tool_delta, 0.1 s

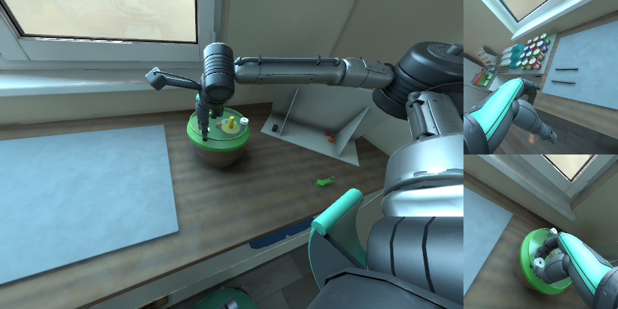R -46 289 389, -3 100 3, -16 -3 99, 16, tips 14 31 124, 23 60 125, 7 63 125, -10 43 56, -22 42 51. L -523 234 -80, 0 100 0, 90 0 -43, 96, tips 15 12 123, 21 -106 124, 4 -106 125, -13 -107 122, -28 -104 102. Base. Head -35 35. Camera 446, 8 70 71, 99 -12 0

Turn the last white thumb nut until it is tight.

R499503500499496557485t501519494i499494498m499489496r500499500l501500501 L500500500 B500500500
